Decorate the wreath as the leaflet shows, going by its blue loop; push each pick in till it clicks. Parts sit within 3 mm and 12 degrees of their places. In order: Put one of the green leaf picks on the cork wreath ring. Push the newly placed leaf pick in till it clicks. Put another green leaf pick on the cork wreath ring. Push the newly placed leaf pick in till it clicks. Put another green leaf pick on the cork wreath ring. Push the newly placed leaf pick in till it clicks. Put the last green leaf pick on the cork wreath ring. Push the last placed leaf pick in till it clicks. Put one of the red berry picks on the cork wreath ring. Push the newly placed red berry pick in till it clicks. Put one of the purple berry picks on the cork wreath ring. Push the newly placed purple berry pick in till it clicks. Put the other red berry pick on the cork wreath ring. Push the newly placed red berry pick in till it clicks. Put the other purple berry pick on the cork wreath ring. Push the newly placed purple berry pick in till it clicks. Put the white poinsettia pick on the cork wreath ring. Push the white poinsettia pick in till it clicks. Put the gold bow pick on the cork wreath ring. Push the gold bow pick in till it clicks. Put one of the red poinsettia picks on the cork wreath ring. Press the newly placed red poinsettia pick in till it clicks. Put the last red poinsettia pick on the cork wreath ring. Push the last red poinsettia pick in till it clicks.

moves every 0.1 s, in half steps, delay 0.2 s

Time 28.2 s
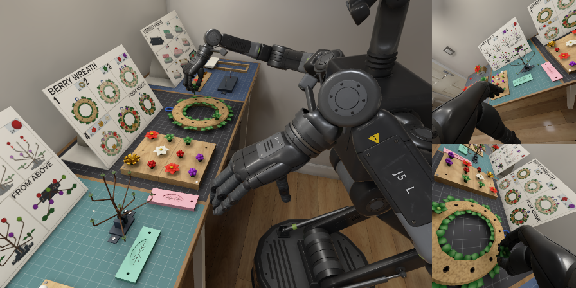C537 R479636530500600500421500439006t515537623i524558625m506557625r490543556l478541551e571607549 L518588331500600500600500504096t515512623i521394624m504394625r487393622l472396602e585584283

R501498497
hold
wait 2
R504506500
R507516501
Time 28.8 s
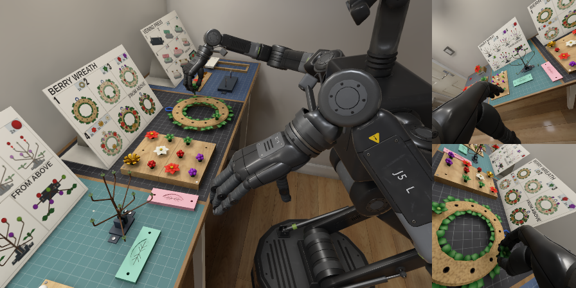C537 R479637530500600500421500439006t515537623i524558625m506557625r490543556l478541551e571607549 L518588331500600500600500504096t515512623i521394624m504394625r487393622l472396602e585584283

R505520502
R503518501
R502518499
R502518499
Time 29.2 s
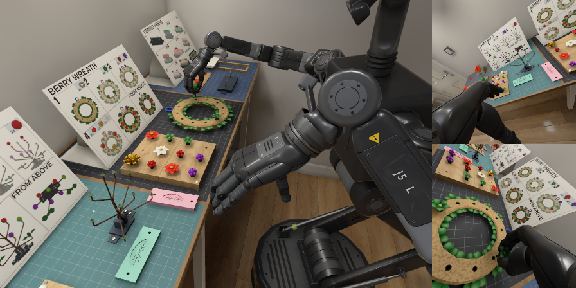C537 R480640530500600500421500439006t515537623i524558625m506557625r490543556l478541551e573608549 L518588331500600500600500504096t515512623i521394624m504394625r487393622l472396602e585584283

R502518499
R502518499
R499510498
hold
